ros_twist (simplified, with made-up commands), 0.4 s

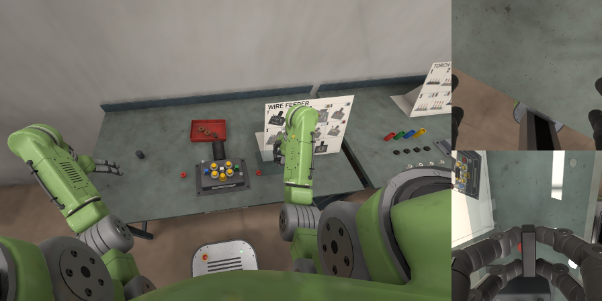R 442 -297 156, 0 0 -100, -100 0 0, 8, tips 18 -10 146, 18 14 146, -18 14 146, -18 -10 146. L 419 423 205, 0 0 -100, 49 -87 0, 126, tips 18 74 147, 18 -74 147, -18 -74 147, -18 74 147. Base. Head -8 58. Camera 101 -9 825, 52 -7 -85, -14 -99 0

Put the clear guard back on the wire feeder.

right_twist: {linear: {x: 0.015, y: 0.147, z: 0.004}, angular: {x: 0.00, y: 0.00, z: 0.00}}
right_gripper: {position: 0.000}
right_thumb: {thumb_x: 0.000, thumb_y: 0.000, thumb_z: 0.000}
right_index: {index_x: 0.000, index_y: 0.000, index_z: 0.000}
right_middle: {middle_x: 0.000, middle_y: 0.000, middle_z: 0.000}
right_ring: {ring_x: 0.000, ring_y: 0.000, ring_z: 0.000}
left_twist: {linear: {x: 0.000, y: 0.000, z: 0.000}, angular: {x: 0.00, y: 0.00, z: 0.00}}
left_gripper: {position: 0.126}
left_thumb: {thumb_x: 0.000, thumb_y: 0.000, thumb_z: 0.000}
left_index: {index_x: 0.000, index_y: 0.000, index_z: 0.000}
left_middle: {middle_x: 0.000, middle_y: 0.000, middle_z: 0.000}
left_ring: {ring_x: 0.000, ring_y: 0.000, ring_z: 0.000}
cmd_vel: {linear: {x: 0.000, y: 0.000}, angular: {z: 0.000}}
head: {pan: 0.00, tilt: 0.00}
